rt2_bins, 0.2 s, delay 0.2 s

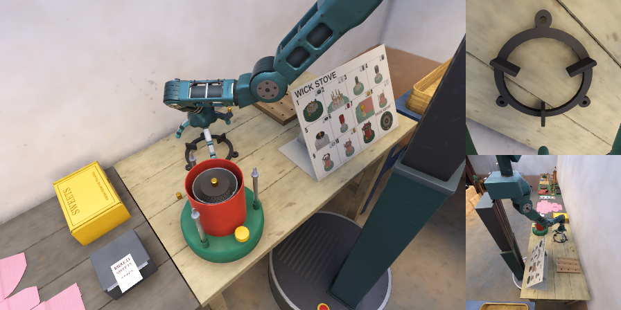R 482 160 60, 0 0 -100, 5 100 0, 148, tips 0 -108 136, 93 54 139, -93 54 139. Base. Camera -82 594 707, 50 -48 -72, -76 -65 -9

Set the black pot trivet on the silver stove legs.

0 129 128 123 128 128 128 0 128 132 132 124 125 130 132 125 130 128 128 128
